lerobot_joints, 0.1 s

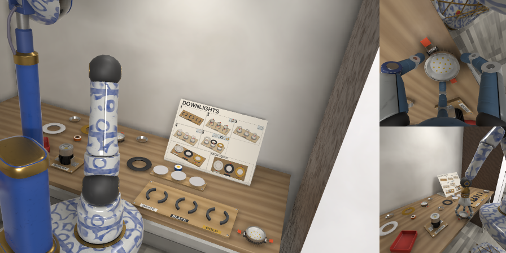R joints -50 18 7 138 -5 24 -78, 230 255 22, 0 0 -100, -75 66 0, 80, tips 0 -49 147, 42 24 147, -42 24 146. Torso joints 488. Base. Camera -436 -691 899, 70 55 -45, 66 -74 13
{"j1.pos": -50.0, "j2.pos": 18.2, "j3.pos": 6.8, "j4.pos": 137.6, "j5.pos": -5.0, "j6.pos": 24.3, "j7.pos": -77.7, "grip.pos": 56, "thumb_x.pos": 0.0, "thumb_y.pos": -48.5, "thumb_z.pos": 146.7, "index_x.pos": 41.6, "index_y.pos": 24.1, "index_z.pos": 146.7, "middle_x.pos": -41.5, "middle_y.pos": 23.7, "middle_z.pos": 146.5, "t1.pos": 488.2, "forward.pos": 0.0, "left.pos": 0.0, "turn_left.pos": 0.0}

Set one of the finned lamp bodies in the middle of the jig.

{"j1.pos": -50.0, "j2.pos": 18.3, "j3.pos": 6.8, "j4.pos": 137.6, "j5.pos": -5.1, "j6.pos": 24.1, "j7.pos": -77.6, "grip.pos": 56, "thumb_x.pos": 0.0, "thumb_y.pos": -47.0, "thumb_z.pos": 146.7, "index_x.pos": 40.7, "index_y.pos": 23.7, "index_z.pos": 146.7, "middle_x.pos": -40.6, "middle_y.pos": 23.4, "middle_z.pos": 146.5, "t1.pos": 488.3, "forward.pos": 0.0, "left.pos": 0.0, "turn_left.pos": 0.0}
